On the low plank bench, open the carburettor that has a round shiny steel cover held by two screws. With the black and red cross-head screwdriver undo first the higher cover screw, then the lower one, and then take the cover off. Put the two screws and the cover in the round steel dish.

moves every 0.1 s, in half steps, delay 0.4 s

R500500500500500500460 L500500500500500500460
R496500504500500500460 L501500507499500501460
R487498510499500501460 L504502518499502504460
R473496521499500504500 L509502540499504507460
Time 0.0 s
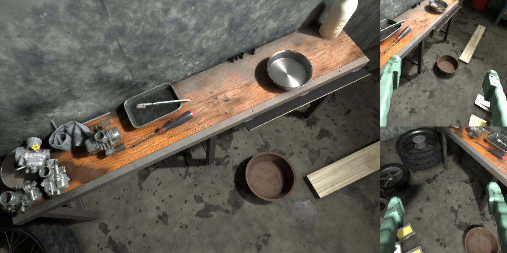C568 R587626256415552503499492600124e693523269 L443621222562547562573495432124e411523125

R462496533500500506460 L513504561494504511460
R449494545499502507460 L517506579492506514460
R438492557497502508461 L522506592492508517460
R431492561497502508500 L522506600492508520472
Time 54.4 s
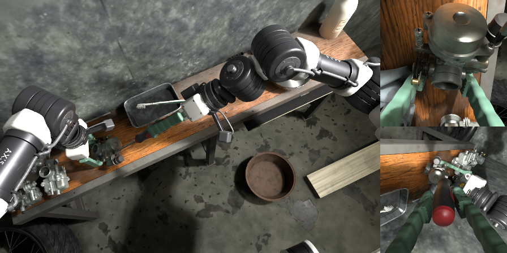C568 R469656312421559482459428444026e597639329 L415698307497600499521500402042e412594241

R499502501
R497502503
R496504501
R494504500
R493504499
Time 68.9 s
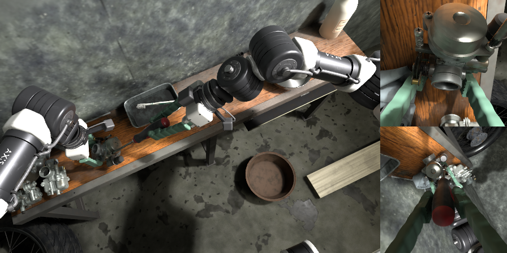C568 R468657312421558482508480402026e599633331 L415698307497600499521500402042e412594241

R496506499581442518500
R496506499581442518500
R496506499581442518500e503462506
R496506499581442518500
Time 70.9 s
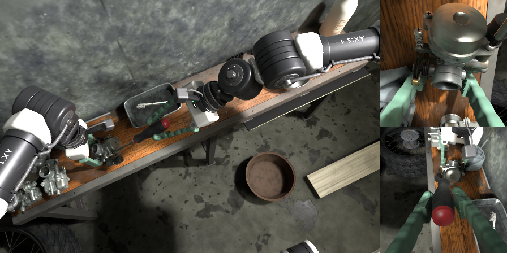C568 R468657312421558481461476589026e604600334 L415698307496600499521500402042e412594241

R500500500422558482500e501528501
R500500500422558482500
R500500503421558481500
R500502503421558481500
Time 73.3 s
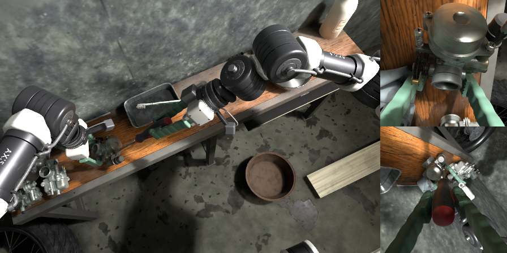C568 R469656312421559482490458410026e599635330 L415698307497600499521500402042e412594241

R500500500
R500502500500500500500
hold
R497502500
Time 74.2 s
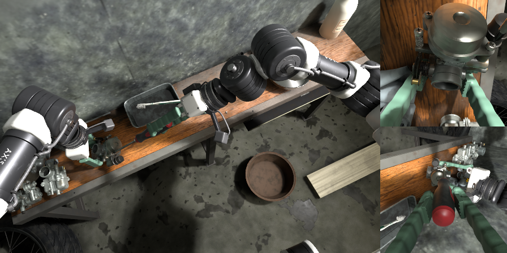C568 R469656312421559482453423456026e596640328 L415698307497600499521500402042e412594241

R496504499538470510500
R494504497568450517500
R494504497579442519500e511474511
R494504497579442519500
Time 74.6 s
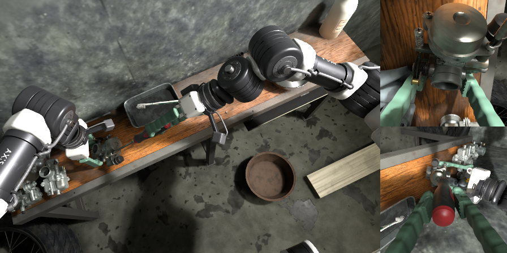C568 R468657312421559482453423456026e595641328 L415698307497600499521500402042e412594241

R496506499579442519500
R494504497581440518500
R496504499581440518500
R496506499581440518500e509468508
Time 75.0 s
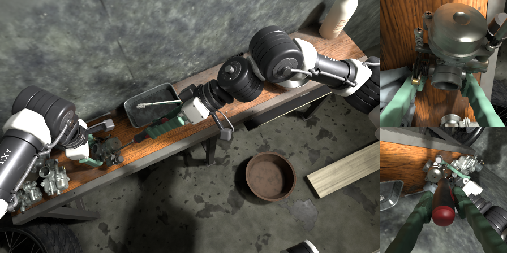C568 R468657312421559482480448417026e597637329 L415698307497600499521500402042e412594241

R496506499579442519500
R496506499579442517500
R496506499581442518500
R496506499581440518500
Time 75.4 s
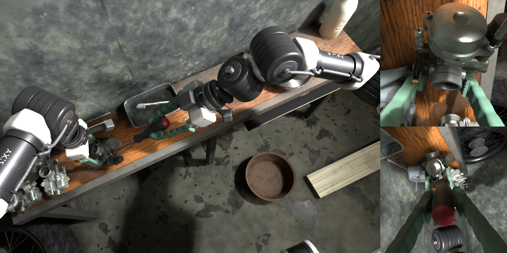C568 R468657312421558482526505403026e600631331 L415698307497600499521500402042e412594241

R496506499581442518500e500466506
R494506497581442518500
R496506499581442518500
R494506500581442518500
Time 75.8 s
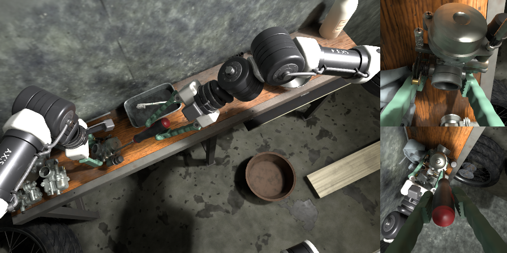C568 R468657312421558482554554435026e602625333 L415698307497600499521500402042e412594241

R494506500581442518500e500462503
R496506499581442518500
R496506499581442518500
R496506499581442518500
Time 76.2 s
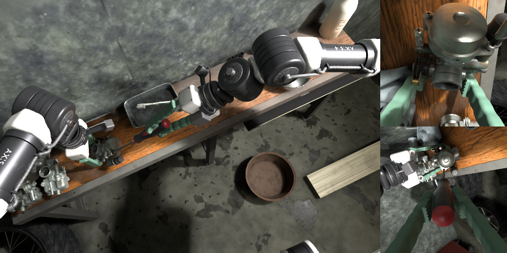C568 R468657312421558482556581514026e603619334 L415698307497600499521500402042e412594241

R494506500581442518500
R494506500581442518500e493460499
R494506500582442519500
R496506499582442519500
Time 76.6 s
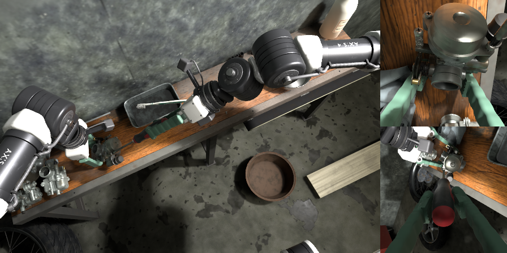C568 R468657312421558481525559577026e604611334 L415698307496600499521500402042e412594241

R496504499576446517500
R501498501547466510500
R507494501513492501500
R508494503470522493500
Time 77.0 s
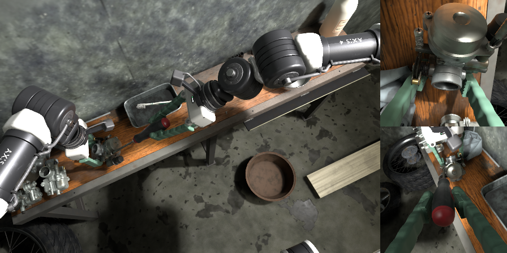C568 R468657312421558481480504598026e604604334 L415698307497600499521500402042e412594241

R504498501438546486500
R501502501422556482500e506528503
R501500501421558481500
R500498500422558482500
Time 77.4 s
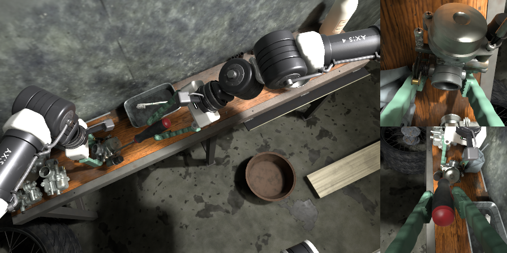C568 R469656312421559482457469585026e605599334 L415698307496600499521500402042e412594241

R499500501422560482500
R499502501421560481500
R500500500421558481500e496526499
R500500500422558482500
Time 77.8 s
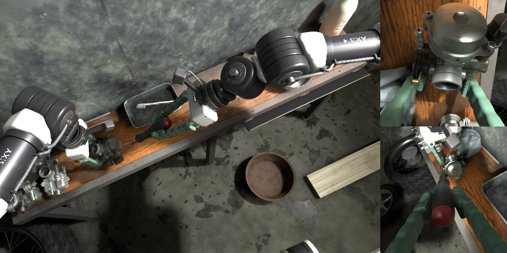C568 R469656312421559481494523597026e606605335 L415698307497600499521500402042e412594241

R500500500422558482500
R499500501421558481500
R499500501421558481500e494526497
R500502500422558482500
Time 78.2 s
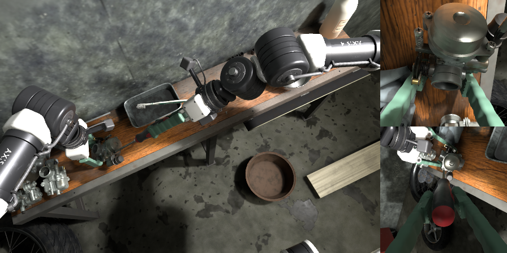C568 R469656312421559482538570561026e605612335 L415698307497600499521500402042e412594241

R500500500422560482500
R499500499419560482500e493526496
R499500499419558482500
R500500500421558481500
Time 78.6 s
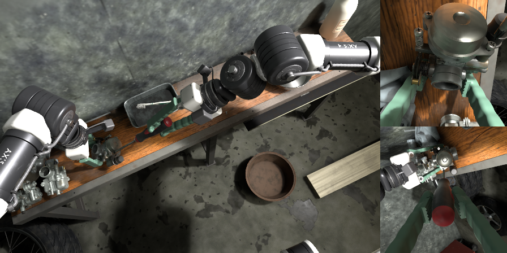C568 R469656312421559482561579491026e604619334 L415698307497600499521500402042e412594241

R501500501421558481500
R499500501422558482500
R499502501422558482500e493524493
R500502500421558481500
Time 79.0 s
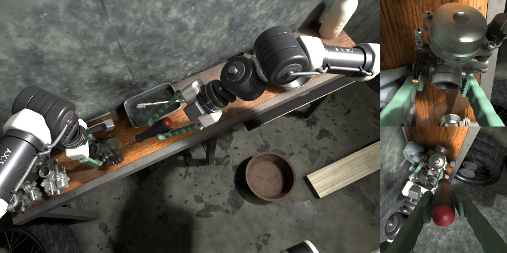C568 R469656312421558482550544426026e603625333 L415698307497600499521500402042e412594241

R500500500421558481500
R500500500421558481500
R500500500422560482500
R499500501424558483500
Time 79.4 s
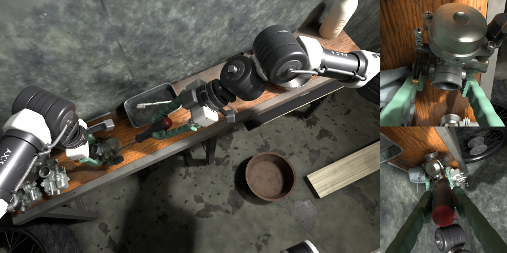C568 R469656312421559482512486402026e601631331 L415698307497600499521500402042e412594241

R499500499448538488500
R500500500479514496500
hold
hold
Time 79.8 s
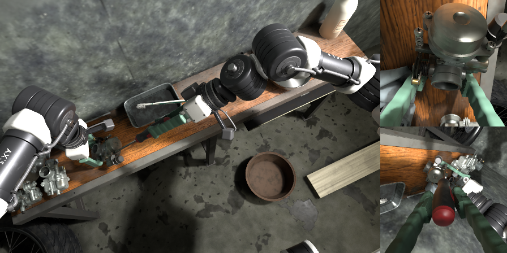C568 R469656312421559482467435432026e598637329 L415698307497600499521500402042e412594241

R497502503500500500500
R494504503
R493504501
R494504500
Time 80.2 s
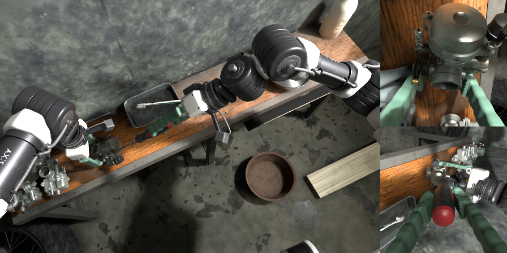C568 R469656312421558481454423456026e597640328 L415698307496600499521500402042e412594241

R494504497
R494504497506498500500
R494504497534476508500
R496504499564454515500
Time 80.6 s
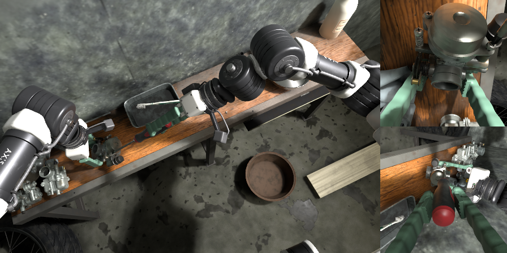C568 R468657312421558481454423456026e596640328 L415698307497600499521500402042e412594241

R496504499576444519500
R496504499579440519500
R496504499581440518500
R494504497581442518500
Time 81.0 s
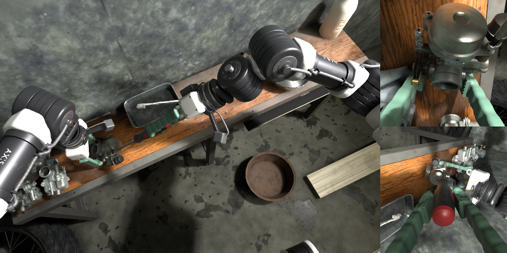C568 R468657312421559482456425451026e596639328 L415698307497600499521500402042e412594241

R494504497581442518500e507470510
R496506499581440518500
R496506499581440518500
R496506499581442518500
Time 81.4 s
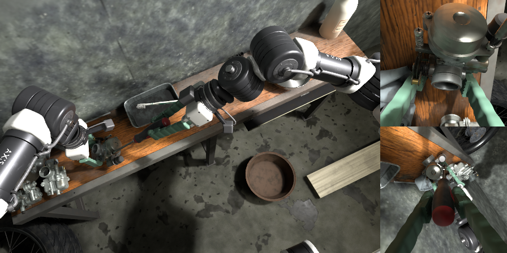C568 R468657312421558482501471404026e599635330 L415698307497600499521500402042e412594241

R496506499581442518500e503470506
R496506499581442518500
R496506499581442518500
R496506499581442518500e503464506
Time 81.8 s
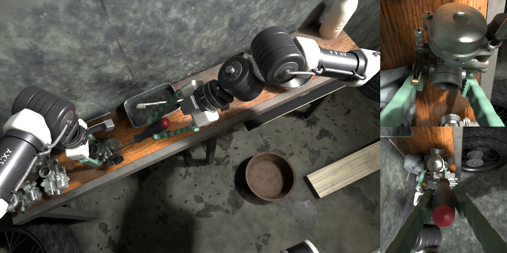C568 R468657312421558482543532415026e601629332 L415698307497600499521500402042e412594241

R494506500581442518500
R494504500581442518500
R494504500581442518500
R496506499581442518500
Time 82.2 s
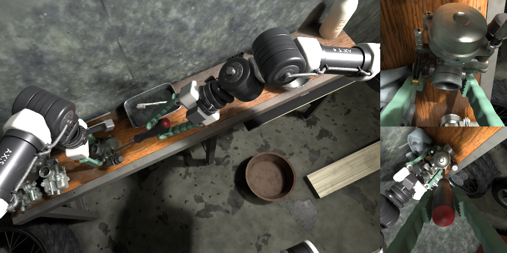C568 R468657312421558482561575473026e603623333 L415698307497600499521500402042e412594241

R496506499582442519500e499464501
R496506499582442519500
R494504500581442518500
R494504500581442518500
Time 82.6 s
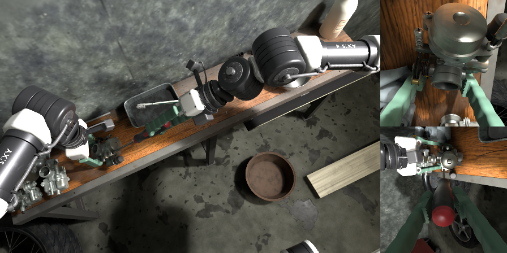C568 R468657312421558481545577545026e604615334 L415698307497600499521500402042e412594241

R494506500581442518500
R496506499582442519500e492462497
R496504499581444518500
R500500500554462511500
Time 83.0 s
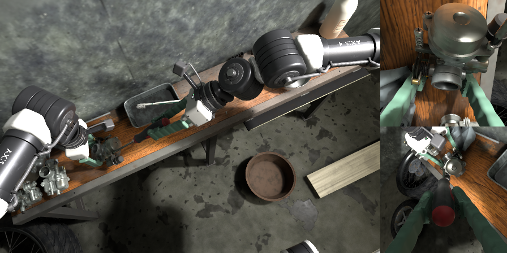C568 R468657312421558481510543590026e604608335 L415698307496600499521500402042e412594241

R507496501
R510494501477516494500
R504496501442544488500
R501500501425556482500
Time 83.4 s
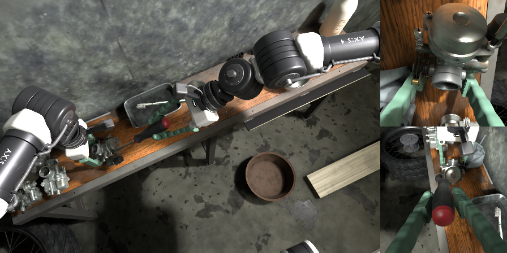C568 R468657312421558481466484593026e604601334 L415698307496600499521500402042e412594241

R501500501422558482500e501526501
R501500501422558482500
R500500500421558481500
R499500501421558481500
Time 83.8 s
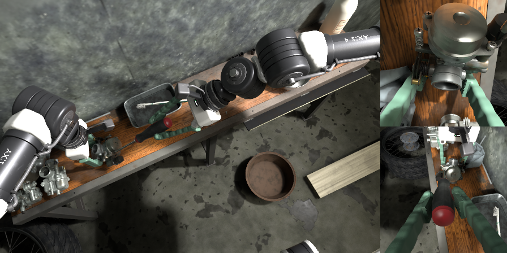C568 R469656312421558482470489595026e606602334 L415698307496600499521500402042e412594241

R499500501422558482500
R500502500422558482500e496528499
R500502500421558481500
R499500501421560481500
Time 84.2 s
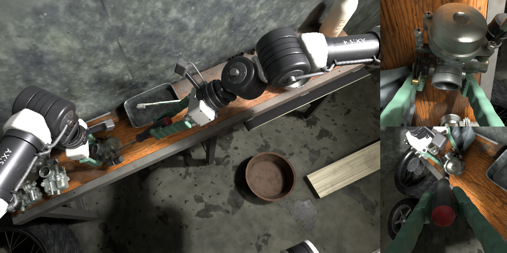C568 R470656312421559482515547587026e606608335 L415698307496600499521500402042e412594241

R500500500421560481500
R500500500422558482500e497526497
R499500499422558482500
R499500499419558482500
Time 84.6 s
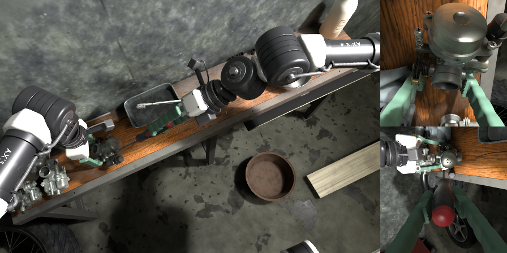C568 R469656312421559482552580532026e605615334 L415698307496600499521500402042e412594241

R500500500419558482500
R500500503421558481500e491526494
R499500501421558481500
R500500500422558482500e491522494
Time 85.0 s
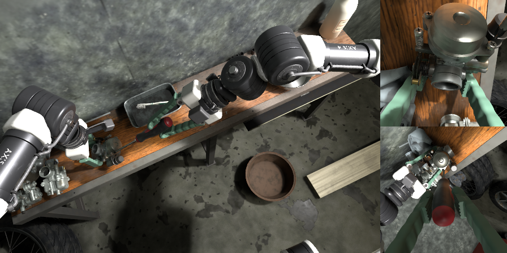C568 R469656312421559482560568459026e604622334 L415698307497600499521500402042e412594241

R500502500422558482500
R500502500421558481500
R499500501421560481500
R500500500421560481500
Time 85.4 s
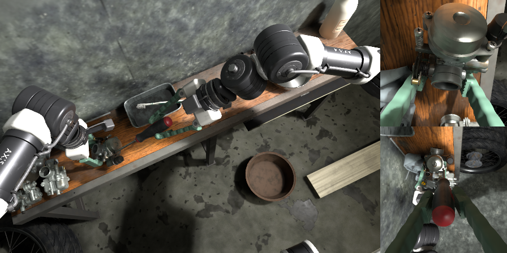C568 R469656312421558481535519408026e602628332 L415698307497600499521500402042e412594241

R500500500422558482500
R500500500422558482500
R500500500441542486500
R499500501475520494500
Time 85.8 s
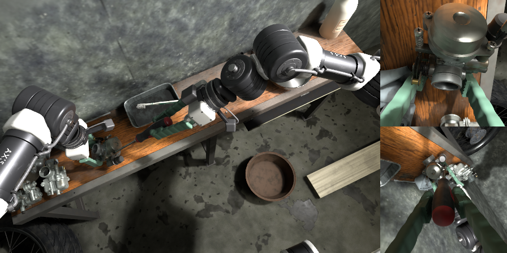C568 R469656312421559482491459409026e600634331 L415698307497600499521500402042e412594241

R499500501
R500500500500500500500
R500500500
hold
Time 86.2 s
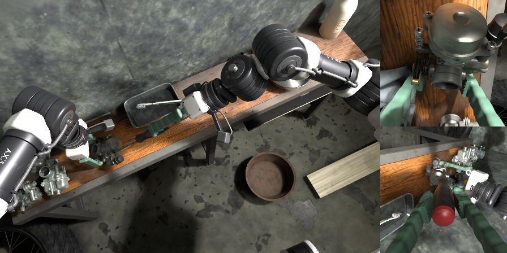C568 R470656312421559482455424453026e597639328 L415698307497600499521500402042e412594241

R497500500
R496502499
R494504500
R494506500
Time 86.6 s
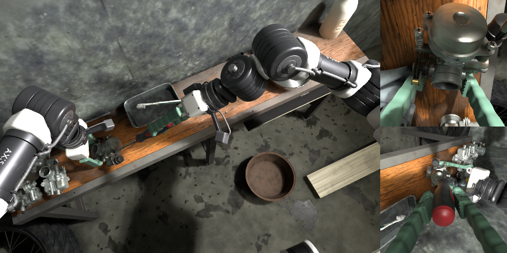C568 R469656312421559482453423456026e597640328 L415698307497600499521500402042e412594241

R494506500
R494504497
R496504499520484506500
R496504499552460512500
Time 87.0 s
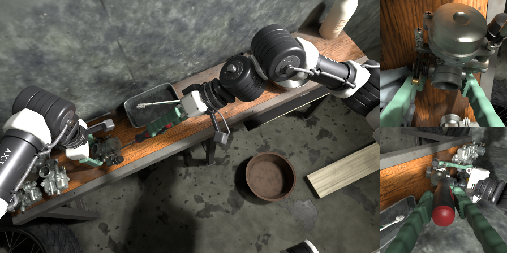C568 R469656312421559482453424456026e596640328 L415698307497600499521500402042e412594241

R496504499572446518500
R494504497579442519500
R494504497581440518500
R494504497581440518500e507470510
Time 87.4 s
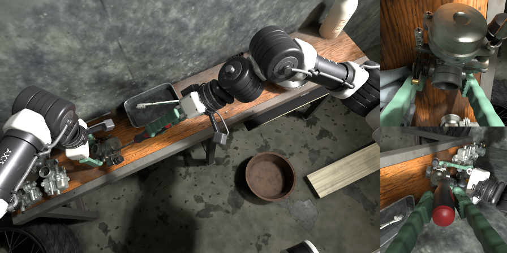C568 R468657312421559482456426449026e596640328 L415698307497600499521500402042e412594241

R494504497579440519500
R496506499579440519500
R494506497581442518500
R496504496581442518500e504468507
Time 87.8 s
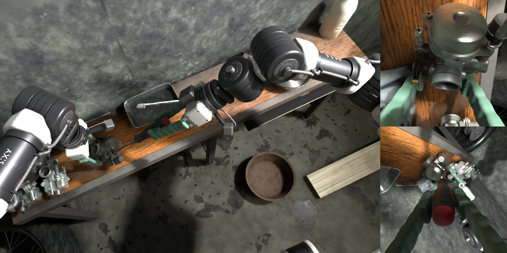C568 R468657312421558482496466406026e598635330 L415698307497600499521500402042e412594241

R496506499581440518500
R496506499581440518500
R496506499581442518500
R496506499579442517500e500464506
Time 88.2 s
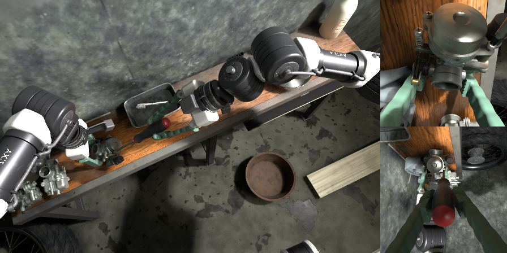C568 R468657312421558482535518408026e601630332 L415698307497600499521500402042e412594241

R496506499579442517500
R496506499581440518500
R496506499581440518500
R496506499581442518500e500462503
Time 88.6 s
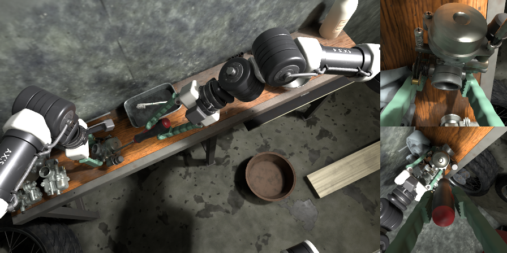C568 R468657312421558482560572466026e603623333 L415698307497600499521500402042e412594241

R496506499581442518500
R494506500581442518500
R496506499581442518500
R496506499581442518500
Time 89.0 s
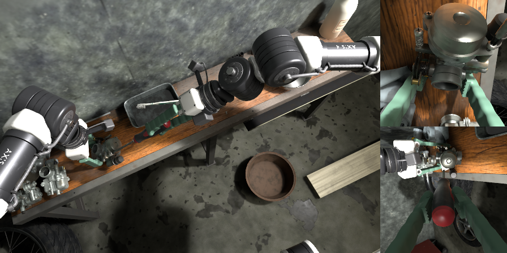C568 R468657312421558481548578539026e604616334 L415698307496600499521500402042e412594241

R494504500581442518500
R494504500581440518500e492460497
R494506497582440519500
R499502499567454515500
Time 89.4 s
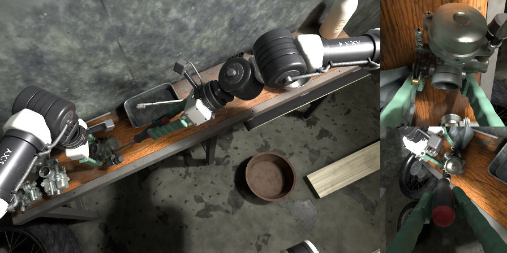C568 R468657312421558481515548586026e605609335 L415698307496600499521500402042e412594241

R506498500534476508500
R508494503494504497500
R507494501455534489500
R503498503429552483500
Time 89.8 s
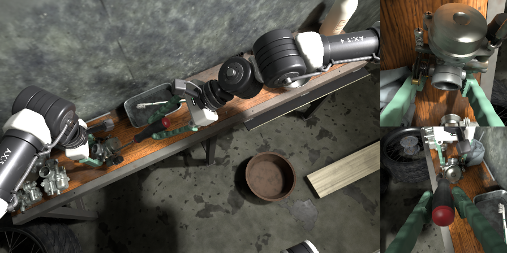C568 R468657312421558481470490595026e604601334 L415698307496600499521500402042e412594241

R500500503422558482500e499528501
R500500500422558482500
R500500500422558482500
R500502503422558482500
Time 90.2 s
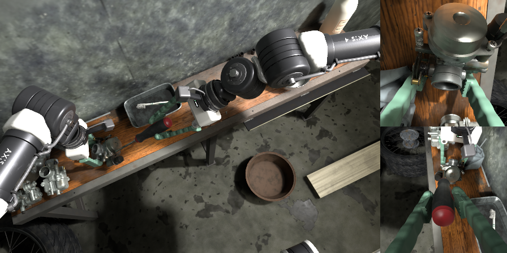C568 R469656312421559482466483593026e605601334 L415698307496600499521500402042e412594241

R499502501421558481500e497526500
R499500499421558481500
R500500500422558482500
R500500500422560482500
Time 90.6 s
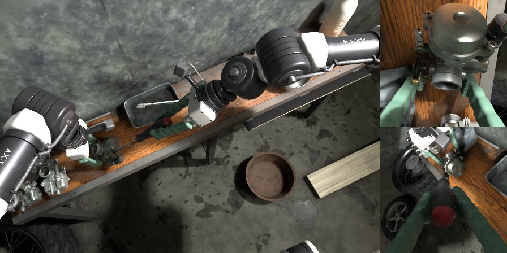C568 R470656312421559482510542590026e606608335 L415698307496600499521500402042e412594241

R500500500421560481500e497526497
R500500500421558481500
R500500500422558482500
R500502500421558483500
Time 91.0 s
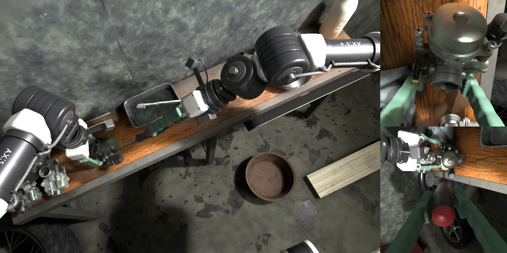C568 R469656312421559482549578539026e605615334 L415698307496600499521500402042e412594241

R499500501419558482500e493526496
R499500501421558481500
R500500500421558481500
R500500500421560481500
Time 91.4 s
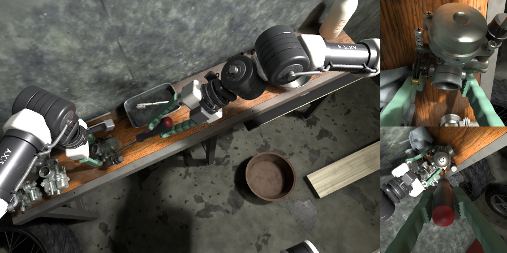C568 R470656312421559482562575474026e604621334 L415698307496600499521500402042e412594241

R500500500421558481500e490524493
R499500499422558482500
R499500501422558482500
R499502501421558481500
